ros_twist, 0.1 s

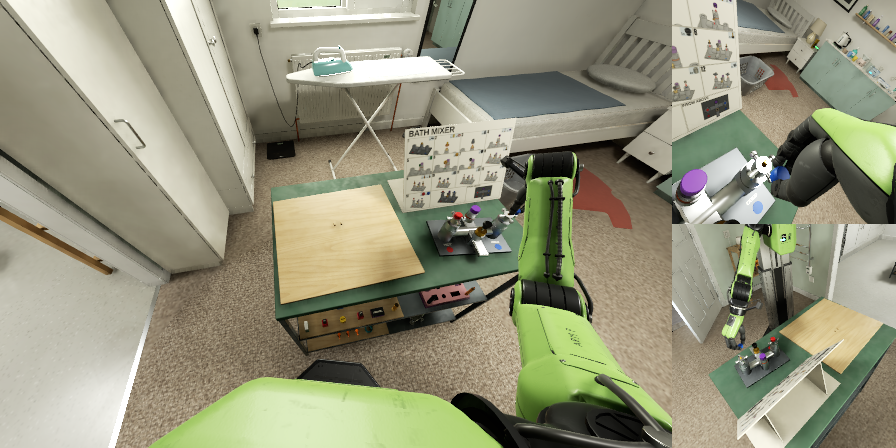R 602 -487 176, 0 0 -100, 52 -86 0, 13, tips 14 32 124, 24 60 125, 6 61 125, -10 43 56. Base. Camera 124 6 674, 60 5 -80, 9 -100 0

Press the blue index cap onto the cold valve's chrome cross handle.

twist: {linear: {x: 0.058, y: -0.040, z: -0.058}, angular: {x: -0.01, y: -0.01, z: 0.09}}
gripper: {position: 0.000}
thumb: {thumb_x: 0.000, thumb_y: 0.000, thumb_z: 0.000}
index: {index_x: 0.000, index_y: 0.000, index_z: 0.000}
middle: {middle_x: 0.000, middle_y: 0.000, middle_z: 0.000}
ring: {ring_x: 0.000, ring_y: 0.000, ring_z: 0.000}
cmd_vel: {linear: {x: 0.000, y: 0.000}, angular: {z: 0.00}}
